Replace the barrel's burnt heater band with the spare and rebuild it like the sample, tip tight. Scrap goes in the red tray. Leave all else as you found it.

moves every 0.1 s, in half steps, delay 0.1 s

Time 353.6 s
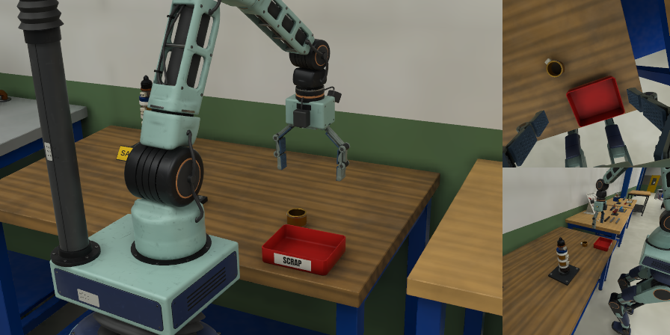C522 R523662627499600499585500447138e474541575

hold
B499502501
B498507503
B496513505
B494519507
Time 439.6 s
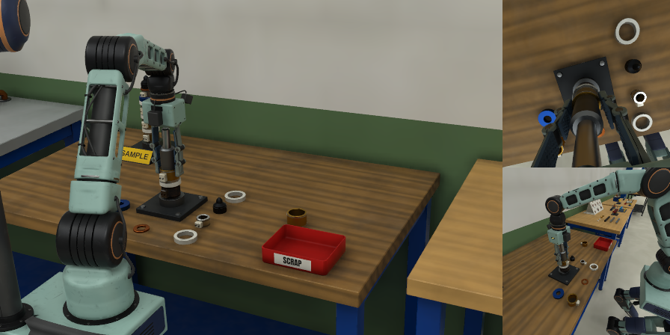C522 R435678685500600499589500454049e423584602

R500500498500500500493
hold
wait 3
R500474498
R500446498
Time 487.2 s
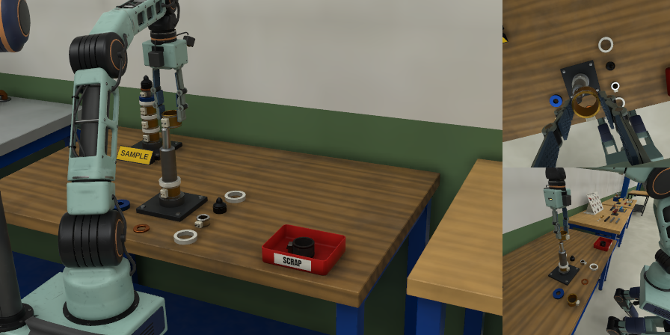C522 R437639684500600499588499453049e416583601

hold
R496500503
hold
hold
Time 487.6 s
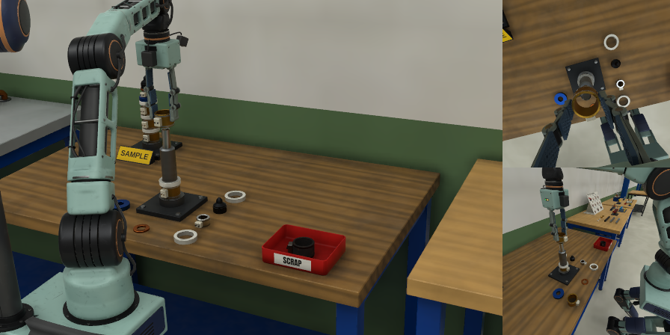C522 R434639685499600499588500453049e415583601

R502530500
R502560500
R500568500
R500558500
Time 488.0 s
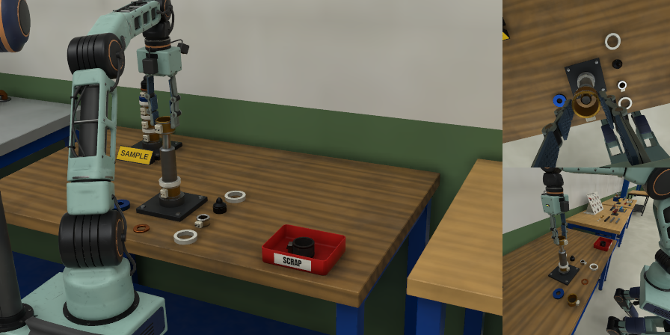C522 R435648685499600499588500453049e415583600

R500542500
R500530500
R500534500
R500550500
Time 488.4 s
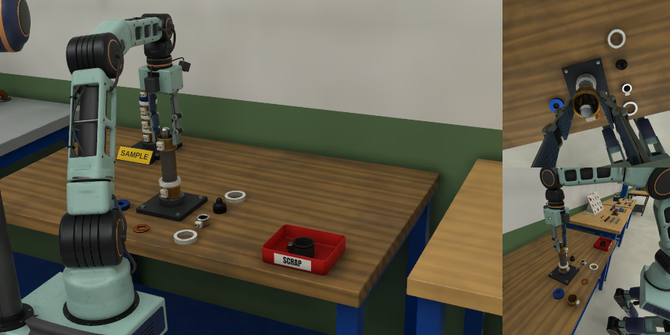C522 R435657685500600499588500453049e415583600

R500570502
R500580502
R500570502
R500558500
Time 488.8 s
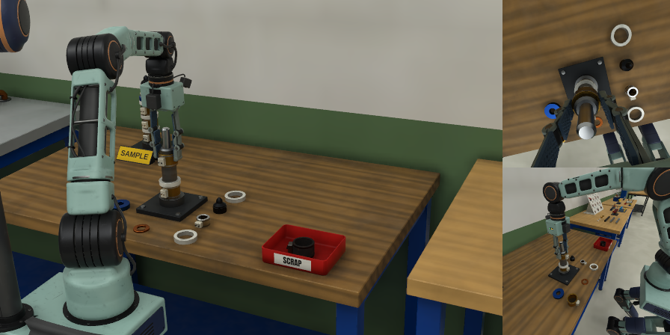C522 R435671685499600499588500453049e415584602

R500540500
R500526502
R500514502
hold
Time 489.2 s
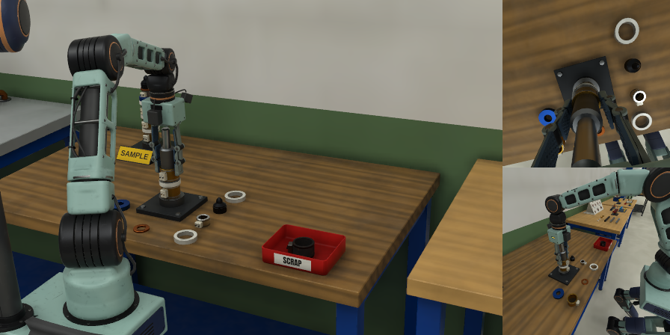C522 R434678685500600499588500453049e415585603

hold
R500500500
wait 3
R500500500500500500517
hold
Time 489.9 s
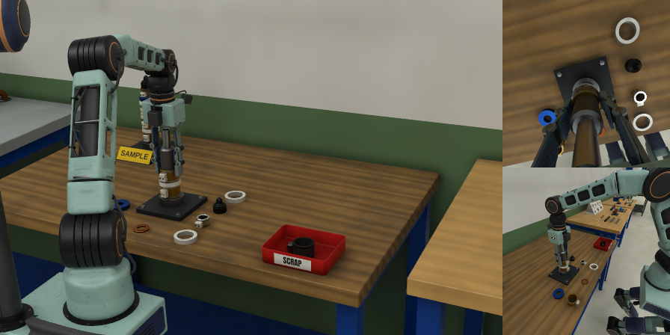C522 R434678685500600499588500453049e415585603

hold
hold
R500492500
R500468500
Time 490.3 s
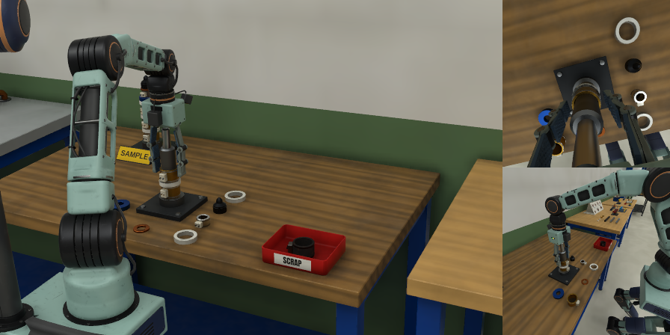C522 R434678685500600499588500453066e415585603

R502440500
R502414500
R500396500
R500390500
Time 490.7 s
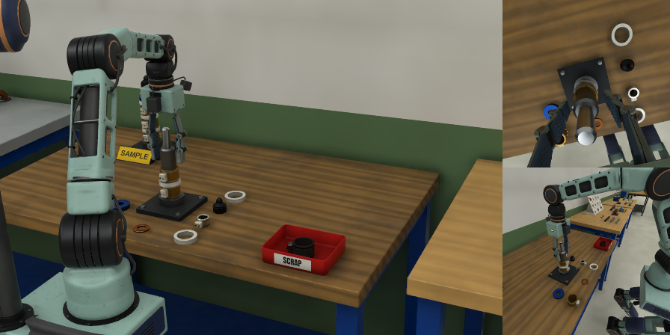C522 R435663685500600499588500453066e415583600

R502398488
R511422458
R519448429500500500514
R524482408
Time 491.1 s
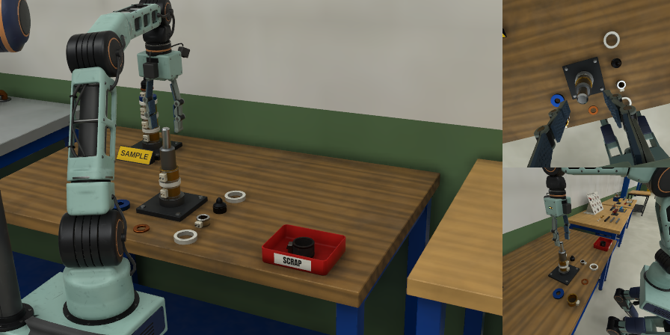C522 R436643679500600499588500453066e416578592

R527510400
R527534402
R523554412
R520574425
